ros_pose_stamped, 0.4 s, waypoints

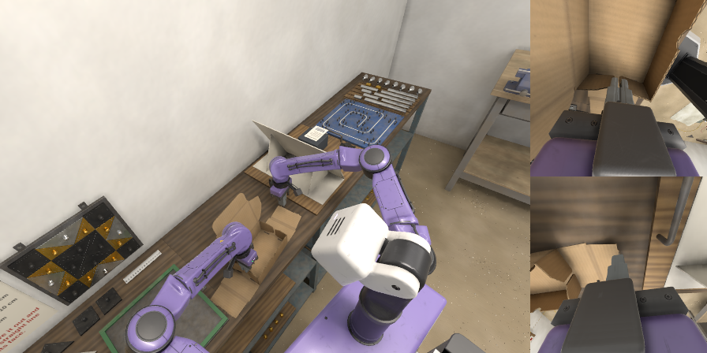R 571 -265 61, 1 0 -100, 25 -97 0, 0. L 453 33 61, 1 -1 -100, -97 -26 -1, 5. Base. Camera 27 213 976, 56 -41 -72, -66 -74 -9
right_pose: {position: {x: 0.5710, y: -0.2646, z: 0.0605}, orientation: {x: 0.992, y: 0.128, z: 0.003, w: 0.001}}
right_gripper: {position: 0.0000}
left_pose: {position: {x: 0.4530, y: 0.0325, z: 0.0606}, orientation: {x: -0.793, y: 0.610, z: -0.007, w: 0.002}}
left_gripper: {position: 0.0049}
base: {forward: 0.0000, left: 0.0000, turn_left: 0.000}

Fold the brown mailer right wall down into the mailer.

right_pose: {position: {x: 0.5777, y: -0.2814, z: 0.0241}, orientation: {x: 0.992, y: 0.128, z: 0.001, w: 0.000}}
right_gripper: {position: 0.0002}
left_pose: {position: {x: 0.4543, y: 0.0366, z: 0.0458}, orientation: {x: -0.793, y: 0.610, z: -0.001, w: 0.001}}
left_gripper: {position: 0.0101}
